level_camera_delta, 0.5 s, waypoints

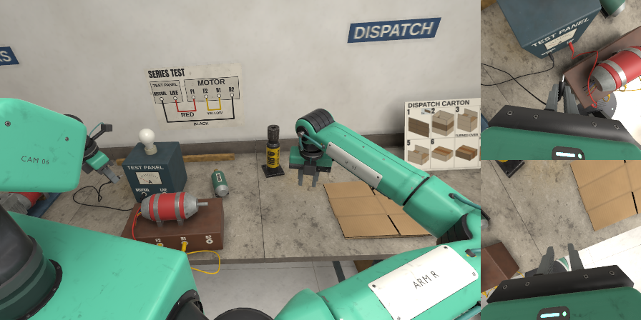R 172 501 582, 4 99 16, 97 0 -25, 28. L -451 497 640, 16 97 20, 77 0 -63, 11. Base. Camera 720, -4 57 82, 100 6 0

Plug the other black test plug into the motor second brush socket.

R501500500 L682495418500444500489 B500500500
